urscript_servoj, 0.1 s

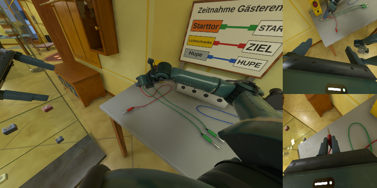R joints 69 57 -66 115 -127 60 51, 559 -200 88, 71 26 -66, 21 -97 -15, 13. L joints 65 45 -26 105 -75 89 -49, 456 145 245, 18 -78 -61, -92 9 -38, 110. Torso joints 257. Base. Camera 109 -32 396, 72 -29 -62, -38 -93 0
servoj([1.2003, 1.0033, -1.1433, 2.0022, -2.2128, 1.0548, 0.8941]) # right
rq_move(226) # right
servoj([1.1341, 0.7828, -0.4587, 1.8381, -1.3122, 1.5535, -0.8532]) # left
rq_move(0) # left
set_torso([0.257])
set_base([0.000, 0.000, 0.0000])

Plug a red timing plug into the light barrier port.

servoj([1.1895, 0.9628, -1.1385, 2.0054, -2.3431, 1.1679, 1.0922]) # right
rq_move(255) # right
set_base([0.000, 0.000, 0.0001])
